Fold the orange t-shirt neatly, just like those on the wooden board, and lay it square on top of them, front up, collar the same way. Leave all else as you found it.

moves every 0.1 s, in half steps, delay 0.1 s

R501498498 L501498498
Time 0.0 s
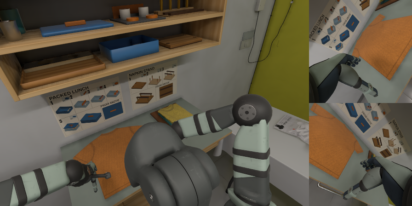C534 R505660385500600501467499594081t513490603i518589604m503590605r489590602e562571332 L430666350500600500533500406080t513510603i518411604m503411605r489410602e408582277

B503499497
B512497489
B524493479
B535490469
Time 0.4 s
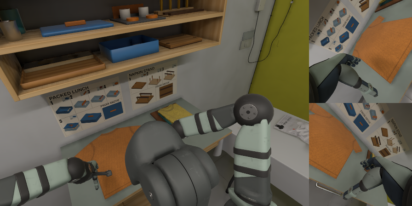C534 R507659388500600501469499595081t513490603i518589604m503590605r489590602e563571334 L432665354500600501531501405080t513510603i518411604m503411605r489410602e408582281

B543488462
R504504506 L504502506 B546486459
B547485458
B544487461
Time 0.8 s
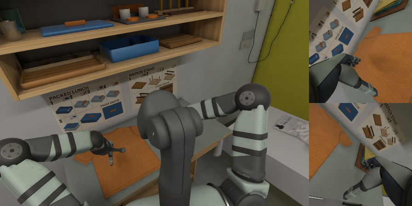C534 R522660410500600500481500598081t513490603i518589604m503590605r489590602e570571347 L443666385500600500520500402080t513510603i518411604m503411605r489410602e410582311

B539489465
B530491473
B519494482
B508498493
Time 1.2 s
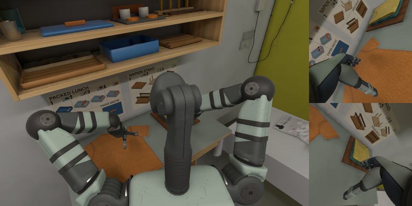C534 R537660424500600500490500600081t513490603i518589604m503590605r489590602e579570358 L456666407500600500510500400080t513510603i518411604m503411605r489410602e416582339

hold
hold
hold
hold
